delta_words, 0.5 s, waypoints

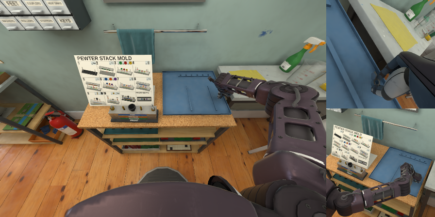R 374 539 470, 0 100 -1, 90 0 44, 4, tips 13 27 104, 13 50 105, 5 38 54, -8 35 48, -18 34 44. Base. Camera 582, 0 82 57, 100 0 0

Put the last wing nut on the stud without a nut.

R right 1 up 2 tipaway 0 close 4t501511497i502488496m500500499r500500500l500501499 B500500500
